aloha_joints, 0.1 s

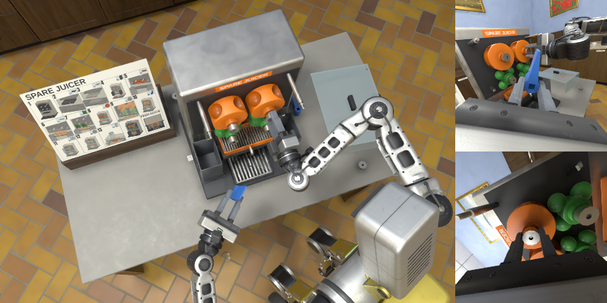R joints 98 21 -105 114 8 -113 -154, 536 -110 386, 93 -38 0, 7 16 -98, 31. L joints 20 57 -18 118 130 -38 -82, 436 132 350, 36 -93 0, -86 -33 -38, 26. Torso joints 406. Base. Camera 273 300 1430, 25 -22 -95, -67 -75 0
[0.340, 0.994, -0.306, 2.060, 2.262, -0.671, -1.433, 0.24, 1.714, 0.369, -1.835, 1.993, 0.142, -1.979, -2.693, 0.28, 0.406, 0.000, 0.000, 0.000]

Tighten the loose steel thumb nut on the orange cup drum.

[0.340, 0.995, -0.306, 2.060, 2.263, -0.671, -1.434, 0.01, 1.710, 0.370, -1.833, 1.998, 0.137, -1.979, -2.683, 0.00, 0.406, 0.000, 0.000, 0.000]
